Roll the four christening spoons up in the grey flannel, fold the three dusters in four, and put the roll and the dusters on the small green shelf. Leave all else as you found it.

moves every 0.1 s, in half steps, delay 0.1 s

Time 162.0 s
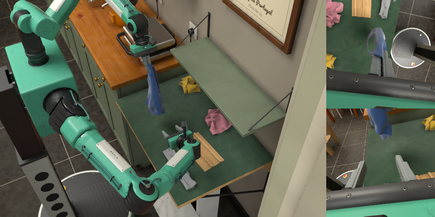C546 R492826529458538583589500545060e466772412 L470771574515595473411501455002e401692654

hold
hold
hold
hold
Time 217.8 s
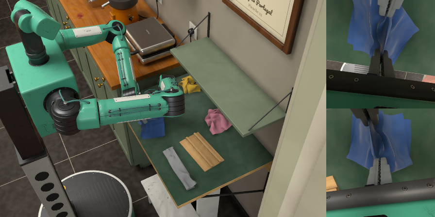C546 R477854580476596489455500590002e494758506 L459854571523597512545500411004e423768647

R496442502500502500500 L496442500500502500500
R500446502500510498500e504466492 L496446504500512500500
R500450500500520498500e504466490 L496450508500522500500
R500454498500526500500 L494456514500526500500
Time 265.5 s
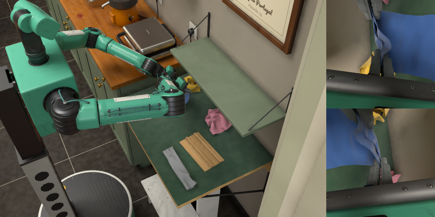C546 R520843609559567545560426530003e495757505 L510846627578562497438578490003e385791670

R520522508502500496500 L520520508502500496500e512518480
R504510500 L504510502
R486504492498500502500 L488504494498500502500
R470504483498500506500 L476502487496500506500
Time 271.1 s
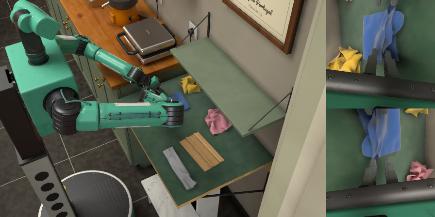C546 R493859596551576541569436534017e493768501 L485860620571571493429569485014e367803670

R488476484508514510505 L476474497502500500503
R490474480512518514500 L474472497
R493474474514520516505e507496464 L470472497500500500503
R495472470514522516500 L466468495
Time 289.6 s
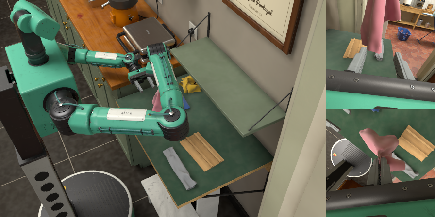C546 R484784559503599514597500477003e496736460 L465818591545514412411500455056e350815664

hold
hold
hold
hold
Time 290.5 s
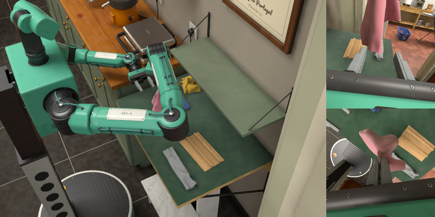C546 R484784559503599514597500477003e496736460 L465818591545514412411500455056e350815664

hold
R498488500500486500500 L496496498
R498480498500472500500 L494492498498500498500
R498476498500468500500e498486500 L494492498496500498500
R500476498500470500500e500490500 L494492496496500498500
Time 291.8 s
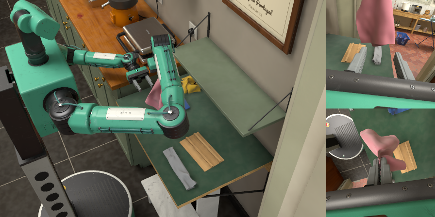C546 R485773559495599513594500534003e496733461 L463815590545509411411500454056e348816663

R500482498500470500500 L496494498496500498500
R498482498500468500500 L496494498
R498484498500468500500 L494494498498500498500
R498484500500468500500 L494494498496500498500
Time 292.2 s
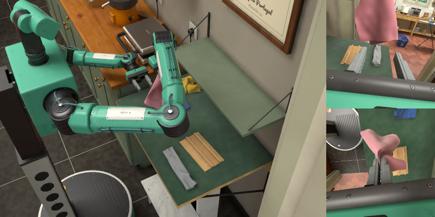C546 R485769559492599512583500555003e496733462 L463814590545506411411500454056e348816662

R498484500500470500500e502494512 L496494496
R500486500500470500500e500490508 L496494498498500500500
R500486498500470500500e502498510 L496494498498500498500
R498486498500468500500e502500510 L496494498496500498500
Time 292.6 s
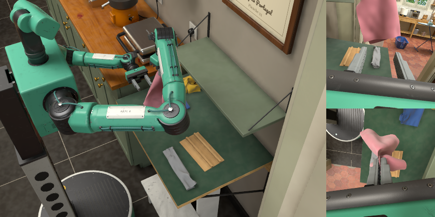C546 R485766559490599510568500573003e496732464 L462813589545504411411500455056e347817661

R498486498500468500500e502498512 L496494498
R498488498500470500500 L496496496498500498500
R498488498500470500500 L496494498496500498500
R498488498500468500500 L496496498
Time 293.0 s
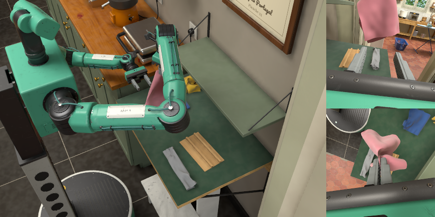C546 R485764559487599507549500587003e496732465 L462812589546501411411500454056e346818660

R498488498500468500500 L496496498498500498500
R498490498500468500500 L496496498498500498500
R498492498500468500500 L496496498496500498500
R498490498500470500500e498480506
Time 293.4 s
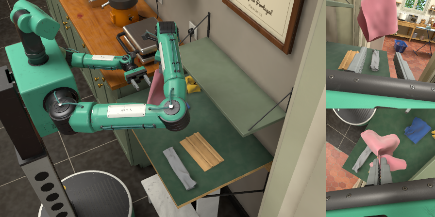C546 R485762558486599504526500596003e497732468 L461812589545499411411500455056e346819659

R498492500500470500500e496470504 L498496498498500498500
R498492500500468498500e498480506 L498496498498500498500
R498492498500468500500e500492508 L496496498496500500500
R500492498500470500500e500490510 L496496498496500500500
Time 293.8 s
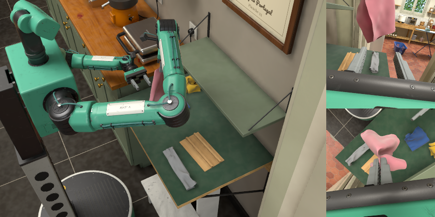C546 R485760559486599500503500600003e496728469 L461811589545496411411500455056e345820658

R500496498500470500500e498482508 L498498498498500498500
R498496498500470500500 L498498498498500498500
R498494498500470500500e500496510 L498498498498500498500
R498496498500468500500e498488508 L498498498496500498500
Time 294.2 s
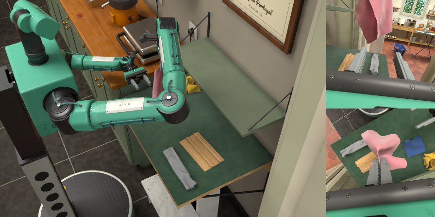C546 R486759558486599497479500598003e496725470 L461811589545494411411500455056e345821657

R498498498500468500500e496478506
R496496498500472500500
R496498500500484500500 L498498500
R498498500 L498498500498500500500
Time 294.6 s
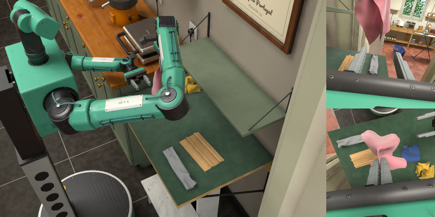C546 R486759558487599494458500591003e495722471 L461811589545492411411500455056e345821656

hold
hold
hold
hold
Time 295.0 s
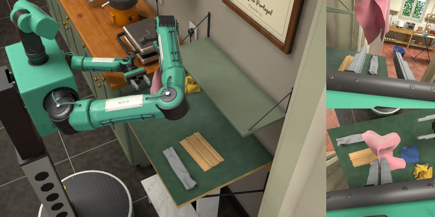C546 R486759559487599494456500590003e495722472 L461811589545491411411499455056e344822656

R498500498500498500500
hold
R498498498
hold
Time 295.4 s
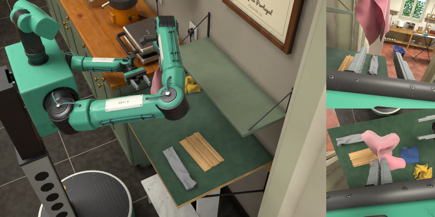C546 R486759558487599493455500589003e495722472 L461811589545491411411499455056e344822656

hold
hold
hold
hold
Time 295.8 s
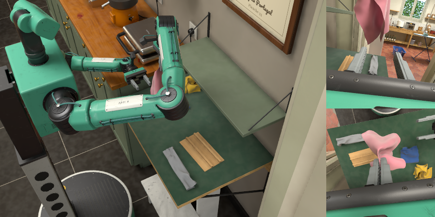C546 R486759558487599493455500589003e495722472 L461811589545491411411499455056e344822656

hold
hold
hold
hold
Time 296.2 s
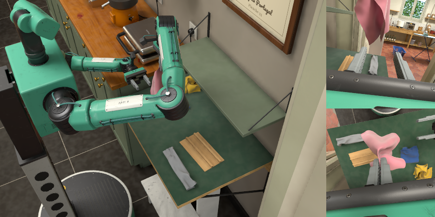C546 R486759558487599493455500589003e495722472 L461811589545491411411499455056e344822656

hold
hold
hold
hold
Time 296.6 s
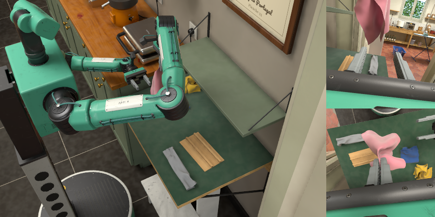C546 R486759558487599493455500589003e495722472 L461811589545491411411499455056e344822656

hold
hold
hold
hold
hold
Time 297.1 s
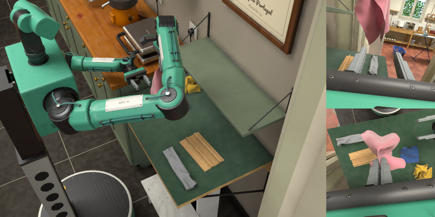C546 R486759558487599493455500589003e495722472 L461811589545491411411499455056e344822656

L513498468496502496494
L527500439492504494488
L532498431490504496500
L527498435488504496482
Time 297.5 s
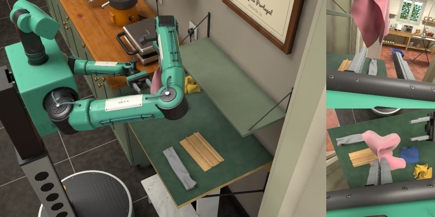C546 R486759559487599493455500589003e495722472 L465811580543486411410500456056e349825651

L521498444488504494500
L519498450490504496500
L517498458
L515496462
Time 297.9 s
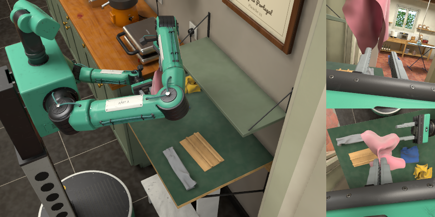C546 R486759558487599493455500589003e495722472 L470811569540478411409499459038e357830641

L513496464500500500500
L513492466
L511490470
L509490476
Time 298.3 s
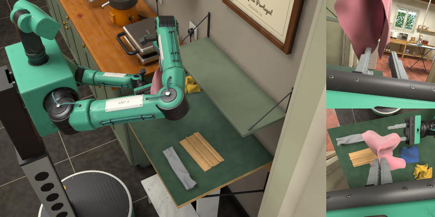C546 R486759558487599493455500589003e495722472 L474810561540477411409499459038e362831638

L506490480
L502490484
L500492492
hold
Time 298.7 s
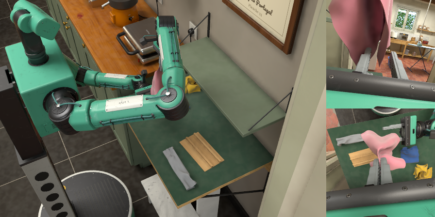C546 R486759558487599493455500589003e495722472 L475808557540478411409499459038e366831636

hold
hold
hold
hold
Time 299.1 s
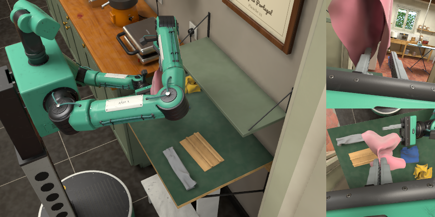C546 R486759558487599493455500589003e495722471 L475808557540478411409499459038e366831636

hold
L498500502
hold
hold
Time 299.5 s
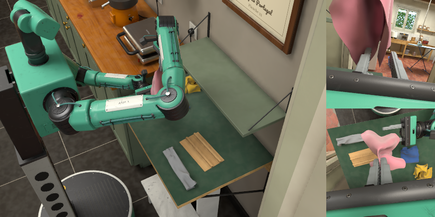C546 R486759558487599493455500589003e495722471 L475808557540478411409499459038e366831636

hold
hold
hold
hold
L496498500500500498486
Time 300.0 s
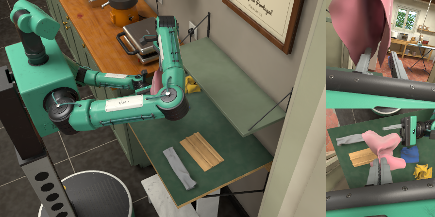C546 R486759558487599493455500589003e495722471 L475808557540478411409499459038e366831636

Le502504492
Re498494500 L498498498
hold
hold
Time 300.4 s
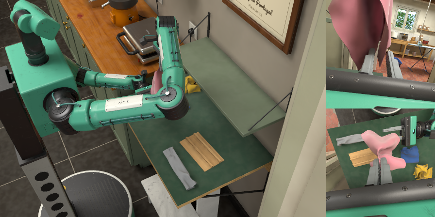C546 R486759558487599493455500589003e495721471 L475808557540477411409500459024e366832635

L498496500500500500488
hold
hold
L498500500500500500488
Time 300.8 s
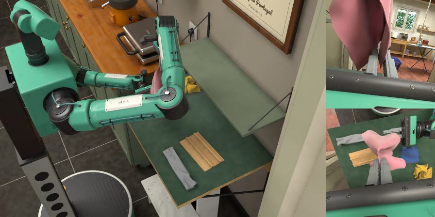C546 R486759558487599493455500589003e495721471 L475808557540477411409500459012e366832636

hold
L498498498
hold
hold
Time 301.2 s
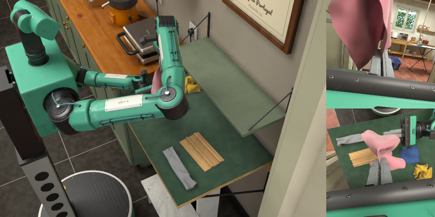C546 R486759558487599493455500589003e495721471 L475808557540477411409500459002e366832636

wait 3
R500504492500514500500 L494494508502500502500
R502510486500528500500 L488488514504500502500
R502512482500532498500 L488486516506500502500
R502512482500532498500 L488486516506498502500
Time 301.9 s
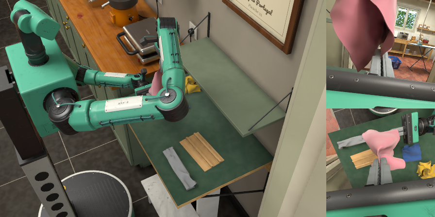C546 R486760557486599495465500594003e495722469 L474807559540479411409500459002e365831638

R502514486500530500500 L488486518506498502500
R502518488500532500500 L488484518504500502500
R502518488500532500500e498506482 L488484518504500502500
R500518488500532500500e496502478 L488484516504500502500
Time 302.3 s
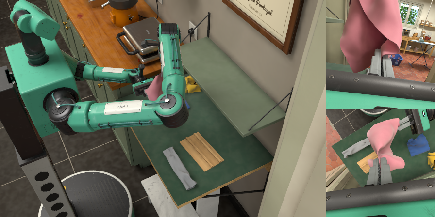C546 R487764554486599498488500599003e495723464 L472804562541484410409500458002e364827645

R498520490502532500500 L488484518506498502500
R496520492502530502500 L486482518506498502500
R496522492500530504500 L486480520
R496526492500532504500 L486480518504500502500
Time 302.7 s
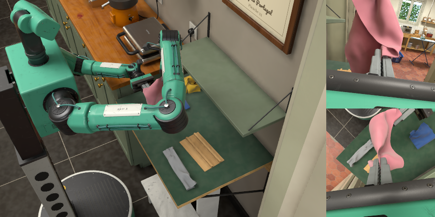C546 R488768552485599502512499599003e494725459 L470801566543488410410499457002e362823651

R498528494502532504500 L488480518506500502500
R498528494502532502500 L488478518506500502500
R496530494502532502500 L488478518504500502500e494482520
R494532494502532502500 L486480518504498502500e494482518
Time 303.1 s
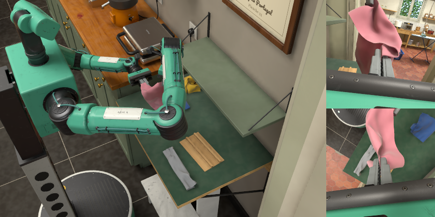C546 R488775550483598507536500593003e493728455 L468797570543492410410500457002e361819657

R494530494502530504500 L488482516506498502500e496482522
R494532496502530504500 L490480516506500502500e498480522
R494536500504530506500 L490480516504500502500e498480520
R490540504508530506500 L490480516504498502500
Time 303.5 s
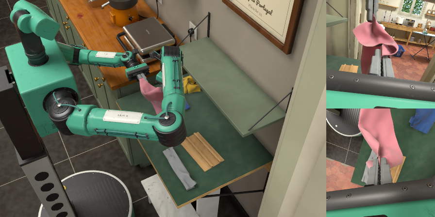C546 R487782549483598512556500583003e493732450 L465792574544496410410500456002e359814662

R486542508510530506500e496520484 L490480514504498500500
R486542510510530508500 L490480516504500502500
R486540510508530508500 L490482514504500502500
R488540510508530508500 L492484512504498502500
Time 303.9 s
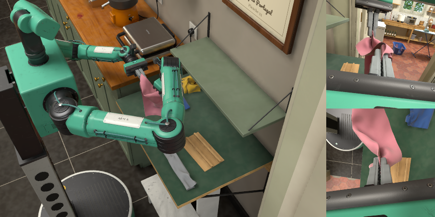C546 R485792551481596522574499567003e492736446 L464788578544500410410500456002e358810667

R488534508510528506500 L494488508504498502500
R492528504510526506511 L494494504
R496520500510518506500 L496496502502500500500
R498512496510508506517
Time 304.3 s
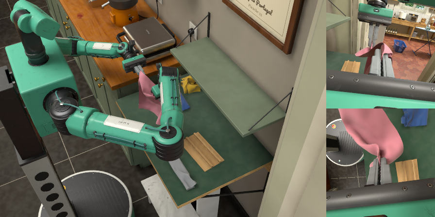C546 R483800553482593532587500550011e491741443 L462786580545503411411500455002e357806670

R500508494510504506500
R502508494510502506512
R502508492512502504500
R502512488514504506503
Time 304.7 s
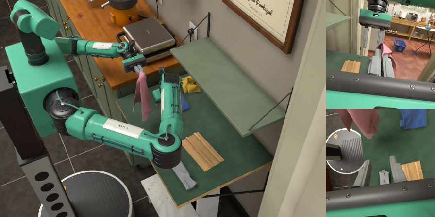C546 R484802552479589540589500546040e489745438 L462786580545503411411500455002e357806670

R506518480520502510500
R511524472526500513504
R517532464528500513500
R519536458528500515503e463530449
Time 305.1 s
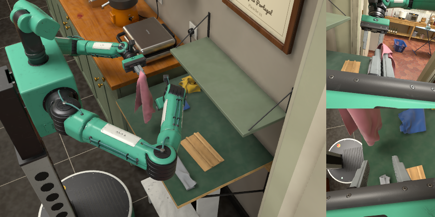C546 R485806548474581553589500545047e484751428 L462786580545503411411500455002e357806670

R515536464530500515500e467528459
R511538474530500515500
R504536486528500515500
R498532496528500515503
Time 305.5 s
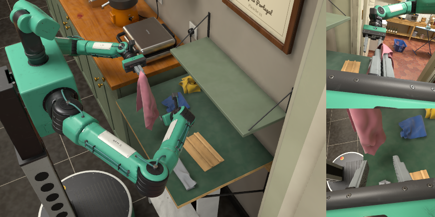C546 R489815540466564568589500545050e476757419 L462786580545503411411500455002e357806670

R496530504530500515500
R494530506530500515500
R492530510528500515500
R490526512526500513500
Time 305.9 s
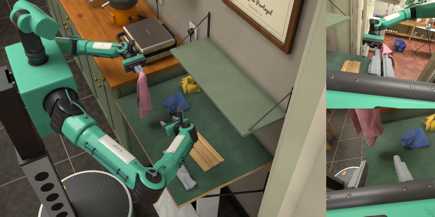C546 R489822540459544580589500545053e473767418 L463786580545503411411500455002e357806670

R494516508518502508500
R496504504506500502503
hold
hold
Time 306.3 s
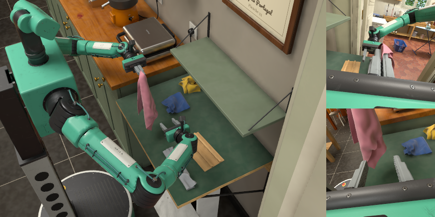C546 R489826541457531585589500545054e472774419 L463786580545503411411500455002e357806670

hold
hold
hold
hold
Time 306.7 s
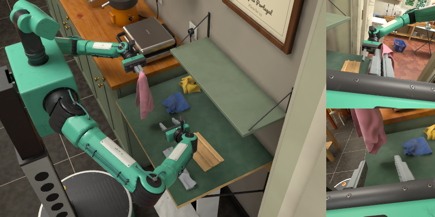C546 R489826542457531585589500545056e472774419 L463786580545503411411500455002e357806670

hold
hold
hold
hold
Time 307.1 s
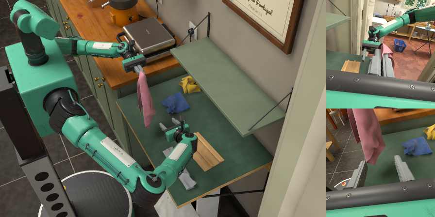C546 R489826542457531585589500545056e472774419 L463786580545503411411500455002e357806670

hold
hold
hold
hold
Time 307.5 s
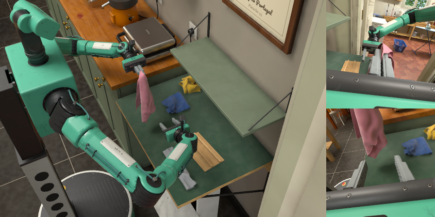C546 R489826542457531585589500545056e472774419 L463786580545503411411500455002e357806670

hold
hold
hold
hold
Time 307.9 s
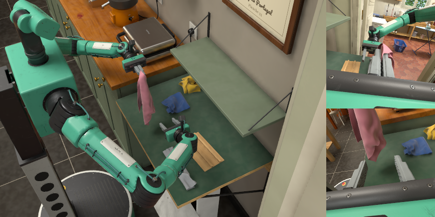C546 R489826542457531585589500545056e472774419 L463786580545503411411500455002e357806670

hold
hold
hold
hold
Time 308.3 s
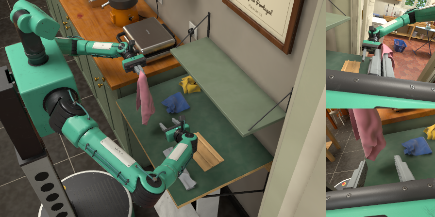C546 R489826542457531585589500545056e472774419 L463786580545503411411500455002e357806670

hold
hold
hold
hold
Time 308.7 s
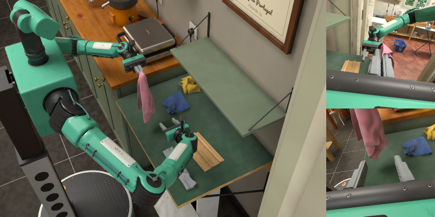C546 R489826542457531585589500545056e472774419 L463786580545503411411500455002e357806670

hold
hold
hold
hold
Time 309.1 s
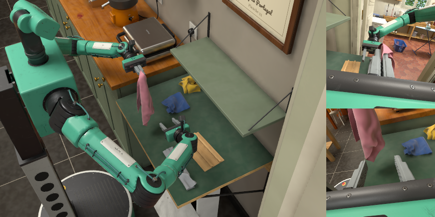C546 R489826542457531585589500545056e472774419 L463786580545503411411500455002e357806670

hold
hold
hold
hold
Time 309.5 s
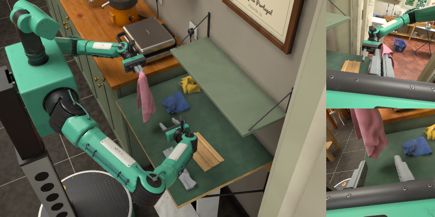C546 R489826542457531585589500545056e472774419 L463786580545503411411500455002e357806670

hold
hold
hold
hold
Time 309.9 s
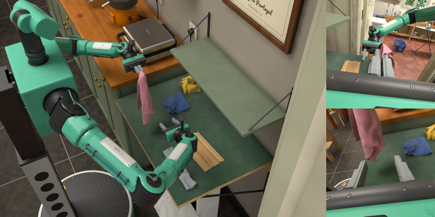C546 R489826542457531585589500545056e472774419 L463786580545503411411500455002e357806670

hold
hold
hold
hold
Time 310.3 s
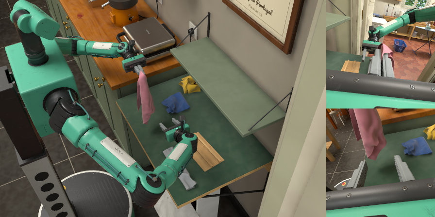C546 R489826542457531585589500545056e472774419 L463786580545503411411500455002e357806670

hold
hold
hold
hold
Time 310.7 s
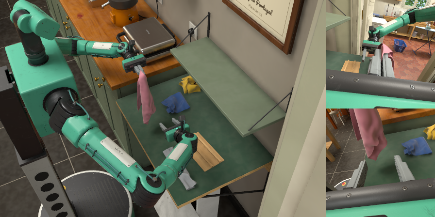C546 R489826542457531585589500545056e472774419 L463786580545503411411500455002e357806670

hold
hold
hold
hold
